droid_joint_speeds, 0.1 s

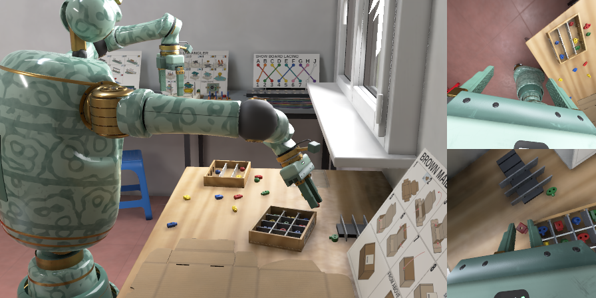R joints 102 50 -110 95 -154 99 85, 580 -390 56, 25 -48 -84, -88 -47 0, 25. L joints 125 46 -93 103 152 -124 102, 487 219 283, 0 0 -100, 0 -100 0, 110. Torso joints 242. Base. Camera -311 -1260 574, 54 79 -29, 82 -57 -1

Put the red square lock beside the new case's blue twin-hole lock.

[0.10, -0.30, -0.17, 0.39, -0.03, 0.31, 0.48, 0.89, 0.00, -0.01, 0.00, 0.00, 0.00, 0.00, 0.01, 0.00, 0.000, 0.000, 0.000, 0.00]
